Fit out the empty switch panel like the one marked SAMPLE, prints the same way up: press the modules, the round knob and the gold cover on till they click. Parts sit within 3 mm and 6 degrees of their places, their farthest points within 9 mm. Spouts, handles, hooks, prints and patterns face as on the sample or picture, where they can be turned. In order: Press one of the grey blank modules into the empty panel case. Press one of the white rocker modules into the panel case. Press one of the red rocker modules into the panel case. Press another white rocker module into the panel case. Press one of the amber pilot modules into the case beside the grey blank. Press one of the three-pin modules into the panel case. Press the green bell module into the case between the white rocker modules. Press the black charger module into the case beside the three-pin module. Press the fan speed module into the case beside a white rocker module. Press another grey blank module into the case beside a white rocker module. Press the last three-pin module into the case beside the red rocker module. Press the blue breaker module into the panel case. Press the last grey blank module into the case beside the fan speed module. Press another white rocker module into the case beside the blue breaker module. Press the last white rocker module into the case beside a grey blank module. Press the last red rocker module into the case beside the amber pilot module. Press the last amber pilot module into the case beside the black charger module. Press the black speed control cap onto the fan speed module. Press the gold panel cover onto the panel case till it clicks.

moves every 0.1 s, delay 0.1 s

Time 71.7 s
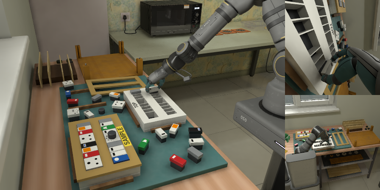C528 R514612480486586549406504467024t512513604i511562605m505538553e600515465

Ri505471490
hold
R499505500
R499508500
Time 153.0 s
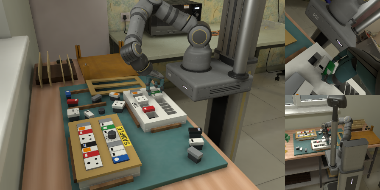C528 R517613476500600501594500535024t513514605i513563605m505538553e511533531

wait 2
Rt501519496i502482496
R500500500t500499500i500499500
Ri500501500
Rt500499500i500501500
Rt500499500i500502500
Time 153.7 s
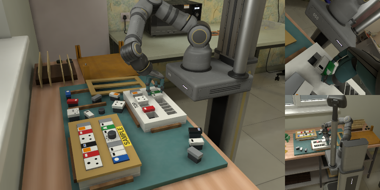C528 R517613476500600501594499535028t513511605i513565605m505538553e511533531

R499499500t500498500i500502500
R499495500t500492499i500508500m500499503
R500490499t500494500m500500505
R502485496500501500500t500497500i500504500m500500505
R505483490500502500500t500501500m500500505
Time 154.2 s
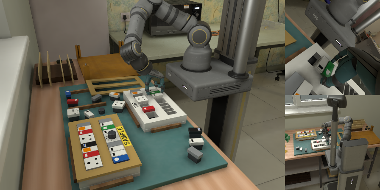C528 R517611476501600501594499535037t513506604i513572605m505537556e511532532

R513485474500505500500i500499500m500499504
R521489457500508500500m500499504
R528494443500510500500
R532497436500511499500
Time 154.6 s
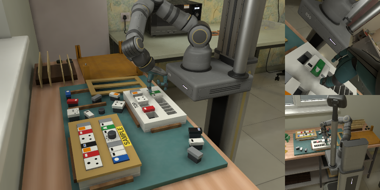C528 R521607467500600501595499530035t513507604i513572605m505536562e512531525

R533499434499511500500
R533500433499511500500
R533500433499512500500
R533500433499512500500
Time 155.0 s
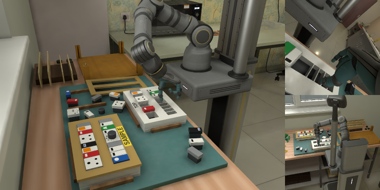C528 R532607446500600501598499518035t513507604i513572605m505536562e512535509

R533500434499512500500
R532502437499511500500
R527505446499510500500
R521508457499508500500
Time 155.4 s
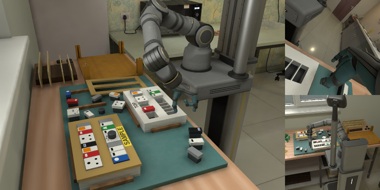C528 R542607425501600501600499506035t513507604i513572605m505536562e517540494

R513509473
R507507486499503500500
R502505495
hold
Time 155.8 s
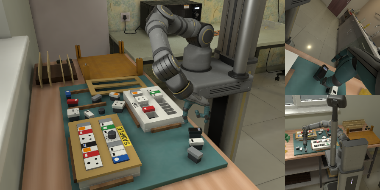C528 R547610416501600501600499500035t513507604i513572605m505536562e520543489

hold
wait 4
R499499502
hold
hold
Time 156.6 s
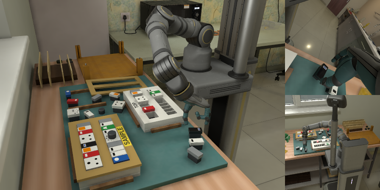C528 R547610416501600500600499500035t513507604i513572605m505536562e520543489

hold
R500499501
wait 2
R500501501500500501500
R500503502
R500507502
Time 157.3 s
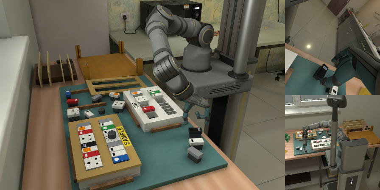C528 R547610416500600500600500500035t513507604i513572605m505536562e520543489

R500510502
R500513501
R500514501
R500513501
